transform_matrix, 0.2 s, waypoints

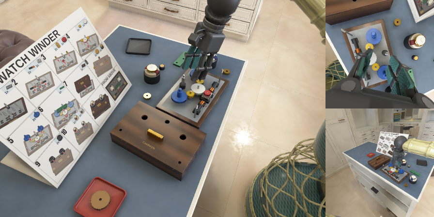R 673 -128 102, 22 11 -97, 46 -89 1, 47. Base. Camera 767 518 653, 0 -65 -76, -100 -4 3
matrix: 0.859 0.461 0.222 0.673 0.448 -0.888 0.109 -0.128 0.247 0.006 -0.969 0.102; gripper: 0.047
base: 0.000 0.000 0.000

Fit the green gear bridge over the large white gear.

matrix: 0.770 0.622 0.141 0.682 0.617 -0.782 0.086 -0.179 0.164 0.021 -0.986 0.112
